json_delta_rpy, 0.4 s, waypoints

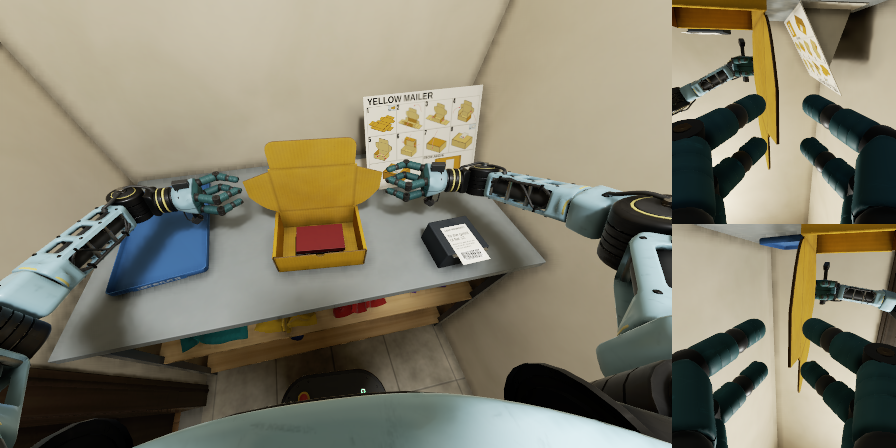R 571 -203 990, 22 97 -10, -97 23 0, 25, tips 18 -21 131, 19 21 131, -19 21 131, -19 -21 131. L 571 206 990, 22 -97 -11, 98 22 0, 25, tips 19 20 131, 19 -21 131, -19 -21 131, -19 21 131. Base. Head -6 52. Camera 129 -8 1392, 61 -6 -79, -10 -99 0

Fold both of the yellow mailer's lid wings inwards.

{"right": {"position": {"x": 1.2, "y": 36.4, "z": 0.4}, "grip": 0.07, "thumb": {"thumb_x": 0.0, "thumb_y": 9.0, "thumb_z": 0.0}, "index": {"index_x": 0.0, "index_y": -9.2, "index_z": 0.0}, "middle": {"middle_x": 0.0, "middle_y": -10.3, "middle_z": 0.0}, "ring": {"ring_x": 0.0, "ring_y": 10.3, "ring_z": 0.0}}, "left": {"position": {"x": -0.3, "y": -36.2, "z": -0.5}, "rotation": {"roll": 0.0, "pitch": 0.1, "yaw": 0.5}, "grip": 0.07, "thumb": {"thumb_x": 0.0, "thumb_y": -9.0, "thumb_z": 0.0}, "index": {"index_x": 0.0, "index_y": 8.6, "index_z": 0.0}, "middle": {"middle_x": 0.0, "middle_y": 9.2, "middle_z": 0.0}, "ring": {"ring_x": 0.0, "ring_y": -10.3, "ring_z": 0.0}}, "base": {"forward": 0.3, "left": 0.1, "turn_left": 0.0}, "head": {"pan": 1.0, "tilt": 0.2}}
